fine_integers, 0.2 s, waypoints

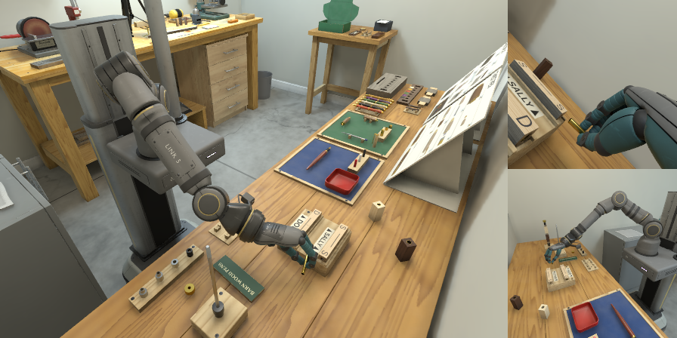R 659 -87 65, 45 20 -87, 84 23 49, 3, tips 13 33 104, 18 48 106, 3 49 105. Base. Camera 807 -415 552, -51 61 -60, 77 63 -1
65901,-8705,6474,16877,22601,6519,333,1267,3271,10444,1816,4835,10575,350,4892,10514,0,0,0

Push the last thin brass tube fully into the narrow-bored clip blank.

68102,-8141,4704,17991,21250,6454,0,1268,3749,10301,1734,4497,10492,357,4805,10448,7,3,1
